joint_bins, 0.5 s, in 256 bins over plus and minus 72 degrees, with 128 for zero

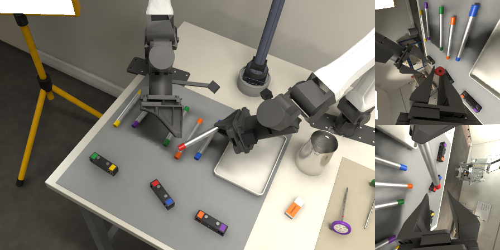R joints 23 -31 151 7 92 87, 341 -136 917, 75 29 -59, 52 28 81, 44. L joints 40 2 122 8 58 42, 287 -44 922, 14 -81 -57, 29 58 -76, 14. Camera 820 3 1640, -57 -14 -81, -33 94 7

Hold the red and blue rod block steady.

111 182 67 170 92 41 148 147 114 126 145 179 95 13
